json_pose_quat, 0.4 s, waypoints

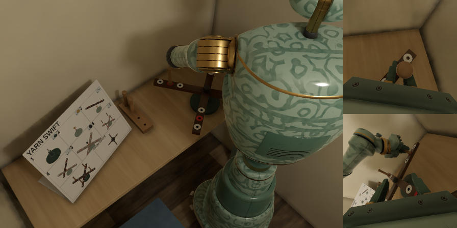R 318 45 166, 57 79 -23, 49 -55 -68, 62. L 516 189 120, 53 18 -83, 34 -94 1, 17. Base. Camera -690 325 1261, 60 4 -80, 7 -100 0
{"right": {"position": [0.318, 0.045, 0.166], "rotation": [0.471, -0.781, -0.070, -0.405], "gripper": 0.062}, "left": {"position": [0.516, 0.189, 0.120], "rotation": [0.046, -0.941, -0.168, -0.291], "gripper": 0.017}, "base": [0.000, 0.000, 0.000]}

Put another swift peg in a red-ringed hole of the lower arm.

{"right": {"position": [0.319, 0.045, 0.166]}, "left": {"position": [0.515, 0.189, 0.120], "rotation": [0.045, -0.941, -0.168, -0.290], "gripper": 0.000}}
